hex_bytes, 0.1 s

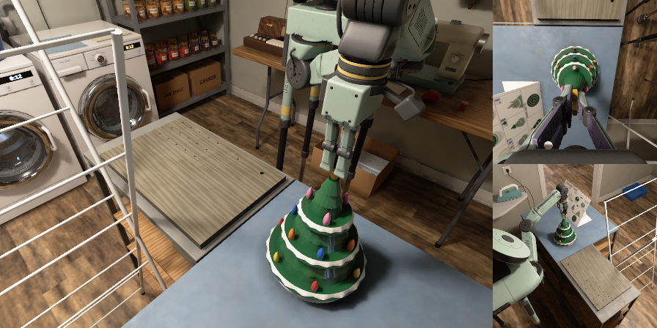R 152 299 371, 0 100 0, 68 0 74, 7. Base. Camera 591, 0 63 77, 100 -1 0

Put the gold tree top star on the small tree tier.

800800806800800800FFF800800800
